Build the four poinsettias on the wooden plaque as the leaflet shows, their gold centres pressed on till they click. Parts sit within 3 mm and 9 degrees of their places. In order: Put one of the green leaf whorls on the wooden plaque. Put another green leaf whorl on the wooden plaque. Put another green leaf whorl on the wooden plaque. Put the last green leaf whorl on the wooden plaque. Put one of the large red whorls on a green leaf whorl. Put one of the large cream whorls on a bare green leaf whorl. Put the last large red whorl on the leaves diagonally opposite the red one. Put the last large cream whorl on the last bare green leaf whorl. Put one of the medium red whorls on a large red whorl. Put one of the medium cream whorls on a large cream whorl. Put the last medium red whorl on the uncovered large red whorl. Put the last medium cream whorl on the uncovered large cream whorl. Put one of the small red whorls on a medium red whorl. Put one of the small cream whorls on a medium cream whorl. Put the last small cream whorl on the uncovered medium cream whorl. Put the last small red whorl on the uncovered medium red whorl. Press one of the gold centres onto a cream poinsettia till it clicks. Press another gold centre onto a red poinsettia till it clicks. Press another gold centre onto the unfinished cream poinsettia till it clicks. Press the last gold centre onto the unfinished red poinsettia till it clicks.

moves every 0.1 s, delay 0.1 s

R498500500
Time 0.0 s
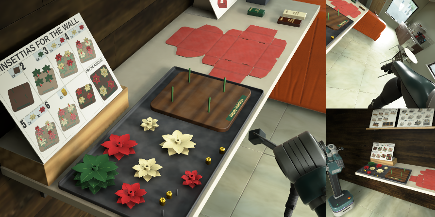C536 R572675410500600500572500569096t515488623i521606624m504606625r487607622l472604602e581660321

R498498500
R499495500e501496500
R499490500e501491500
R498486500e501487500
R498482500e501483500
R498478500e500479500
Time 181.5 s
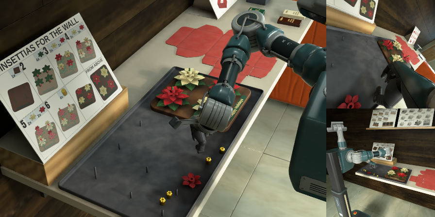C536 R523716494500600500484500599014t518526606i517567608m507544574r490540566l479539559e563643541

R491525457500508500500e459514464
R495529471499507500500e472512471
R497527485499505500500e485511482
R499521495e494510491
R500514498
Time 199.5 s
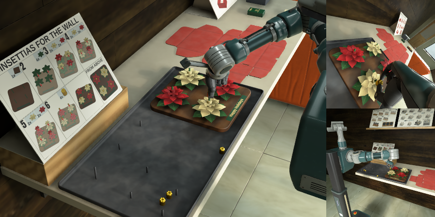C536 R539709557500600499509501600004t518532607i518559608m506545563r490543556l478542551e612634553

R501506505
hold
hold
hold
R500500498
R500502497
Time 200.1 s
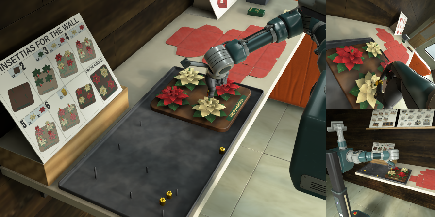C536 R539711560500600500510500600004t518532607i518559608m506545563r490543556l478542551e613635553

R500503497
R501504497
R501505498
R501506499
R500505499
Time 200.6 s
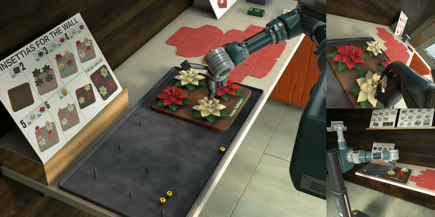C536 R539713559500600500510500600004t518532607i518559608m506545563r490543556l478542551e612636554

R500503499
hold
hold
hold
R501504498t501510494i502489494
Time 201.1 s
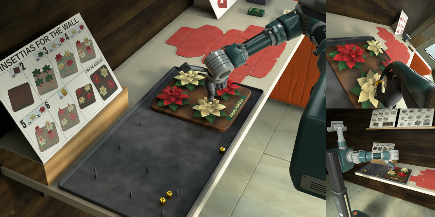C536 R539715559500600500510500600004t518532607i518559608m506545563r490543556l478542551e612636554

R501508498t501511494
R501509498i502488494
R501510499
R501510499
hold
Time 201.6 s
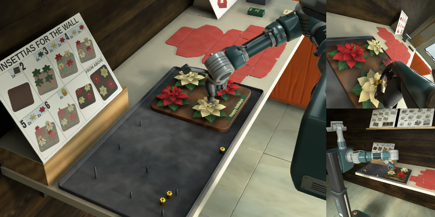C536 R539716559499600500510500600004t518533606i518560608m506545563r490543556l478542551e611637554

R500505499
R501502499
R501501499
hold
hold
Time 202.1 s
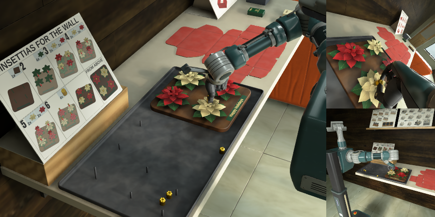C536 R539716559499600500509500600004t518533606i518560608m506545563r490543556l478542551e611637554

R501500498t500506498i501493497
R501499498t500500499i500499500
R501498498t500499500i500501500
Rt500498500i500502500
R501497498t500497501i500503500
R500495498t500497500i500503500
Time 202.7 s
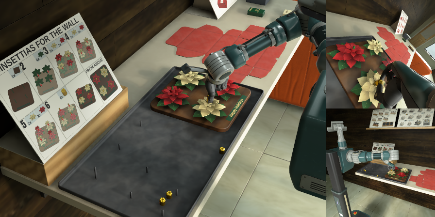C536 R539716559500600500510500600006t518532606i518561609m506545563r490543556l478542551e612637554

R500489497500497500500t499495500i499506499m500499504r500498504l500499503
R499485494500495500500t499497500m500498507
R494485483500492500500m500499508r500498507l501498506
R488489469500490500500m500500506l500499504e489494500
R482494456500489500500m500501504r500500504l500500503e475492500
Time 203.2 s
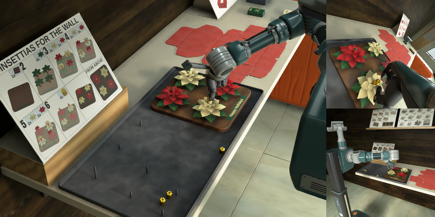C536 R539711558500600500505500600014t517527606i517567608m506543568r490541559l478541553e613636553

R479497449500490500500r500500502l500500502e465495499
R478498445500490500500r500500502e460497498
R479500444500489500500m500500501e456497495
R479499445500489500500l501500501e454498492
R479500445500489500500e452499489
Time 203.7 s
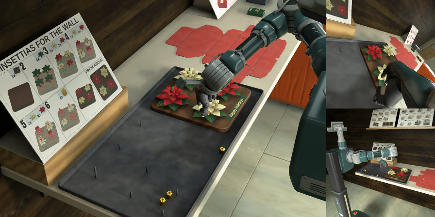C536 R528709531500600500484500599014t517527606i517568608m506544574r490541565l478540558e595633553

R478500445500489500500e450500485
R478500444500489500500e449500481
R478501444500490500500e450503478
R478502445500490500500e452504475
R479503445499489500500e455504472
